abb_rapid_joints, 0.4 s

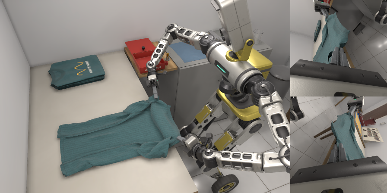R joints 66 76 -96 112 -25 34 -174, 383 -167 833, 19 89 -41, 34 33 88, 4. L joints 69 74 -100 112 -24 32 -174, 385 154 833, 19 -89 -41, -33 33 -88, 4. Torso joints 330. Base. Camera 770 739 1748, -24 -69 -68, -94 34 -1
T_ROB_R: MoveAbsJ [65.7,75.9,-95.9,112.0,-24.8,34.1,-173.6], vmax, fine, tool0;
T_ROB_R: g_MoveTo 4.2;
T_ROB_L: MoveAbsJ [69.1,73.9,-99.5,112.4,-24.4,31.9,-173.5], vmax, fine, tool0;
T_ROB_L: g_MoveTo 3.8;
Set_torso [330.3];
Set_base [0.0,0.0,0.0];

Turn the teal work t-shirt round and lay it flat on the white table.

T_ROB_R: MoveAbsJ [60.4,77.5,-92.2,114.1,-25.2,32.4,-173.6], vmax, fine, tool0;
T_ROB_R: g_MoveTo 0.0;
T_ROB_L: MoveAbsJ [67.0,75.5,-99.1,114.8,-24.6,29.8,-173.2], vmax, fine, tool0;
T_ROB_L: g_MoveTo 3.3;
Set_base [0.2,0.0,0.0];
